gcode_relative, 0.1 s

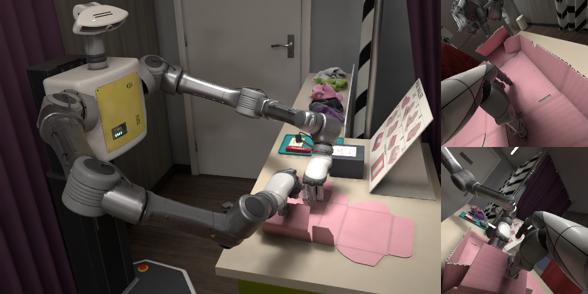R 718 -101 977, 17 69 -71, 17 69 71, 28, tips 15 21 122, 17 83 123, 7 47 80, -11 43 71. L 734 67 864, 1 0 -100, 0 100 0, 71, tips 9 8 134, 16 -111 134, 7 -47 80, -11 -44 71. Base. Camera 995 -1055 1581, -41 81 -41, 91 42 -7

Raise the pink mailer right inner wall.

T1 G91 G1 X0.2 Y-12.7 Z-2.0 A-1.5 B0.3 C0.1 S29.0
T2 G91 G1 X0.0 Y0.0 Z0.0 A0.0 B0.0 C0.0 S55.9
